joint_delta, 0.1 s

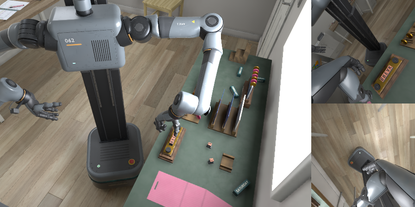R joints -35 65 13 134 -87 87 -64, 249 -181 215, -9 91 -39, -20 -40 -89, 96, tips 17 -13 122, 29 106 123, 6 107 125, -18 107 121. L joints 44 96 -69 109 -65 65 55, 392 301 164, 28 8 -96, 69 68 25, 57, tips 17 -10 123, 27 -84 124, 6 -83 124, -13 -40 66. Torso joints 720. Base. Camera 975 137 1009, -66 12 -74, 15 99 2

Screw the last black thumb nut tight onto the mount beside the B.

R503501498499500500502500t500500500 L496539510541500474501499t500500500i500500500m500500500r500500500 B500500500
